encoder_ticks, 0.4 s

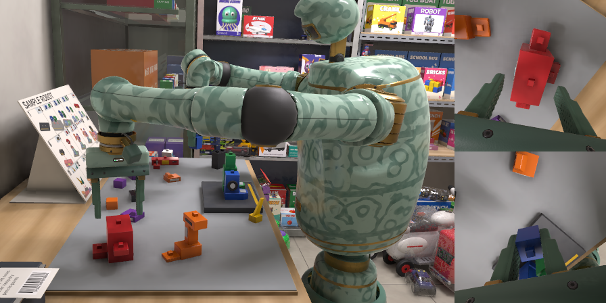R joints 106 32 -84 112 -124 119 75, 441 -105 150, 1 0 -100, -57 -82 0, 26. L joints 107 42 -98 79 -118 106 108, 584 281 101, 0 0 -100, 97 26 0, 66. Torso joints 273. Base. Camera 436 1020 416, -7 -97 -25, -100 6 5
3249,2410,1097,3317,642,3407,2898,26,3270,2523,930,2943,708,3257,3271,66,273,0,0,2048

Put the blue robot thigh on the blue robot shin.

3217,2238,1197,3361,590,3527,3478,0,3270,2524,931,2944,708,3256,3272,66,273,0,0,2048
